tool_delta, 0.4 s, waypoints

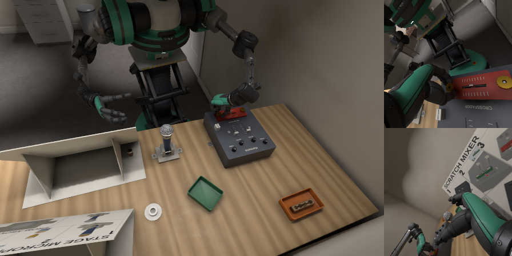R -208 531 554, 99 -16 3, 3 0 -100, 96, tips 15 -12 123, 21 106 124, 4 106 125, -13 107 122, -28 104 102. L 177 642 651, -1 100 -1, 68 0 -74, 22, tips 19 -30 124, 24 -65 125, 6 -68 125, -10 -42 56, -22 -41 51. Base. Camera 744, 6 76 65, 100 -8 0

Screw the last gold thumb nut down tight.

R500500500 L500499501499500420511t498507500i500494500m500497500r500501506l501502505 B500500500
